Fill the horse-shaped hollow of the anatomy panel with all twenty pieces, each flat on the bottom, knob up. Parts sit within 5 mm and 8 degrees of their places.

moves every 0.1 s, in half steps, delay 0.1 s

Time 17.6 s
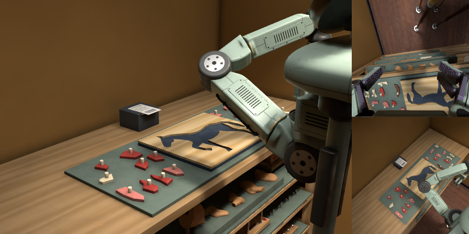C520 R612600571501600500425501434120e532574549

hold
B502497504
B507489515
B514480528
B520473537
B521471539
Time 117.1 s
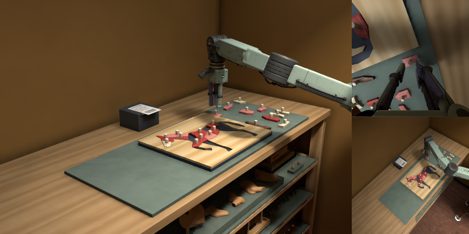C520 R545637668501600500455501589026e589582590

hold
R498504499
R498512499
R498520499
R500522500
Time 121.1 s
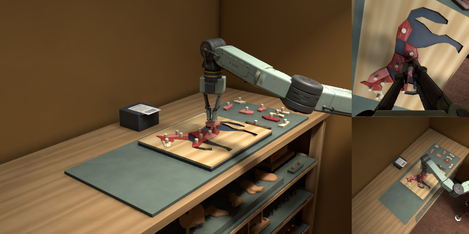C520 R535630607500600501591500459009e595590544

R489500428498586499500
R490502436498574499500
R491502447500562500500e516498476
R492502464500544500500e515484484
R497504476500528500500e512486489
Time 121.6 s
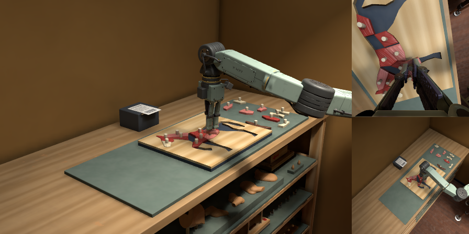C520 R533631590500600500546500411009e600590535

R499508489500514500500
R499508496
R500506500
R500506500
hold
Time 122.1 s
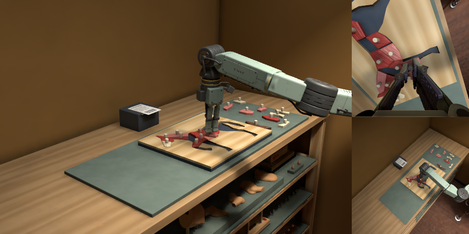C520 R532632588500600500537500407009e602589533

hold
hold
R500502500500504500500
R498506499500508500500
R498510499
R500514500500504500500
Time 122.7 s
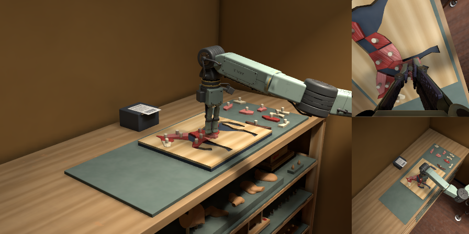C520 R532633588500600500535500406009e602590533

R500518500
R500522500
R500522500
R500518500
R500512500
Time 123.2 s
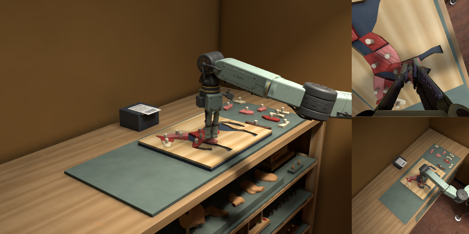C520 R532638588500600500533500406009e601592532

R500510500
R500508500
R500506500
hold
hold
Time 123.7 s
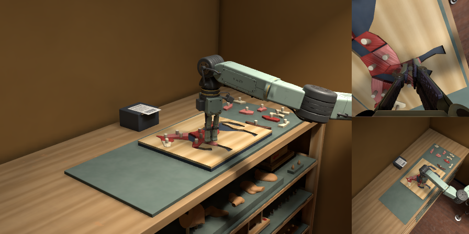C520 R532641588500600500533500406009e601593532

R500502500500500500512
hold
hold
hold
hold
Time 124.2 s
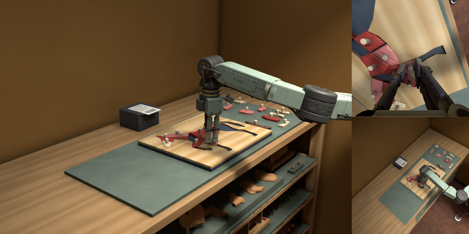C520 R532641588500600500533500406021e602593532

hold
R500496500
R500486500
R500474500
R502464501
R505464504500500500505
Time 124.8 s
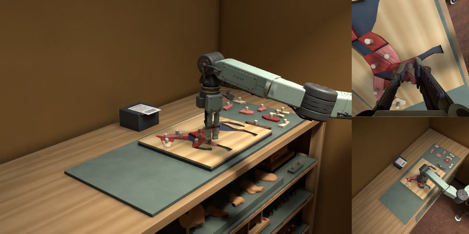C520 R532637588500600500533500406021e602592532

R509470511500498500500
R522482524501496498500
R540492540500494500500
R558498556500492500500
R573498570500490500500
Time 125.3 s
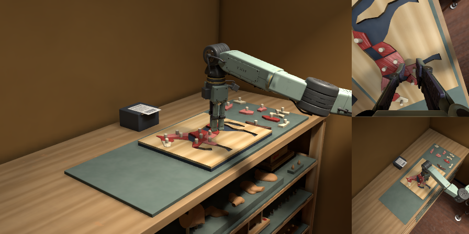C520 R539632594500600500536500407026e602589533

R578500580500488500500
R583500584501486498500
R586500587501486498500
R585500585501488498500
R584500587501488498500
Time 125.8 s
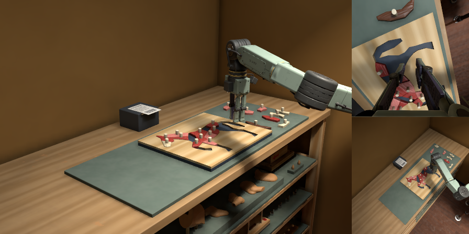C520 R560631616500600500547500412026e602585536

R580500579501488498500
R572500572500488500500
R558504557500490500500e491480535
R543512543501494498500e492488527
R525520527502496499500
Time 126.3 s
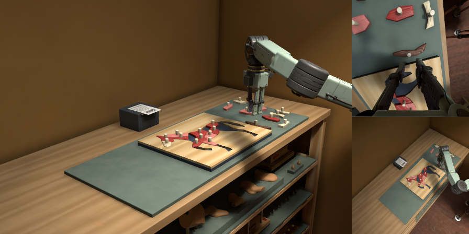C520 R579632635500600499556500417026e598579547

R512524514
R505520506
R502512501
hold
R498502499
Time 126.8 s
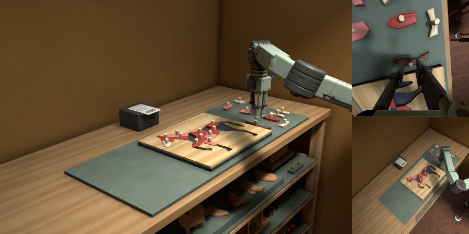C520 R582637637500600500557500418026e597580549

hold
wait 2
R500504500
R498512499
R498520499
R500522500
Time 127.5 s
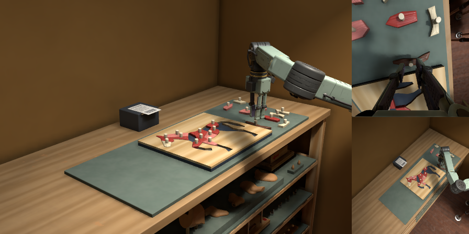C520 R581639637500600500557500418026e597581548

R500522500
R501520498
R501514498
R500508500500500500474
hold
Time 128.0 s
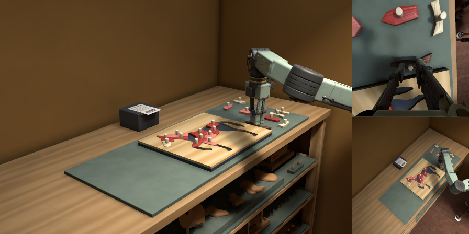C520 R581643637500600500557500417026e596583548

hold
hold
hold
hold
hold
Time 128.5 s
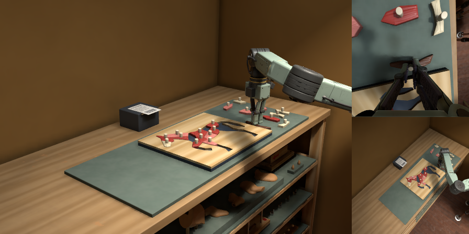C520 R581644637500600500556500417009e596583548

hold
R500498500
R500486500
R500472500
R500456500
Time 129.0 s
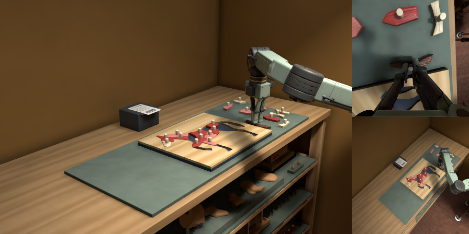C520 R581642637500600500556500417009e596583548

R498448499500496500500e503492505
R498450499500488500500e496506505
R494464500498478499500e496502505
R490480499498460499500
R486494498500440500500
